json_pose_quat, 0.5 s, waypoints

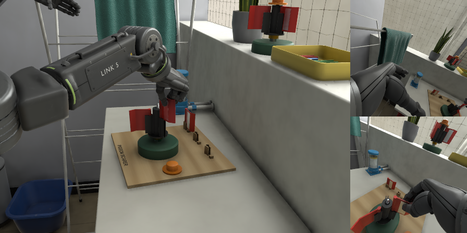R 612 -201 1012, 0 38 -93, 99 12 4, 0, tips 13 33 104, 20 43 105, 6 44 104, -8 36 47, -19 35 42. L 431 265 1209, 36 -78 -51, -90 -44 5, 81, tips 13 10 103, 18 -89 104, 3 -89 105, -11 -90 102, -24 -88 86. Base. Camera 354 -866 1257, 36 86 -37, 92 -38 1
{"right": {"position": [0.612, -0.201, 1.012], "rotation": [0.128, -0.648, -0.737, -0.142], "gripper": 0.000, "thumb": [0.013, 0.033, 0.104], "index": [0.020, 0.043, 0.105], "middle": [0.006, 0.044, 0.104], "ring": [-0.008, 0.036, 0.047], "little": [-0.019, 0.035, 0.042]}, "left": {"position": [0.431, 0.265, 1.209], "rotation": [0.281, 0.745, -0.447, 0.408], "gripper": 0.081, "thumb": [0.013, 0.010, 0.103], "index": [0.018, -0.089, 0.104], "middle": [0.003, -0.089, 0.105], "ring": [-0.011, -0.090, 0.102], "little": [-0.024, -0.088, 0.086]}, "base": [0.000, 0.000, 0.000]}

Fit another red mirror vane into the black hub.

{"right": {"position": [0.613, -0.203, 1.001], "rotation": [0.137, -0.646, -0.735, -0.151], "thumb": [0.015, 0.046, 0.098], "index": [0.018, 0.036, 0.102], "middle": [0.005, 0.040, 0.102], "ring": [-0.008, 0.035, 0.047], "little": [-0.018, 0.035, 0.043]}, "left": {"position": [0.431, 0.266, 1.208]}}
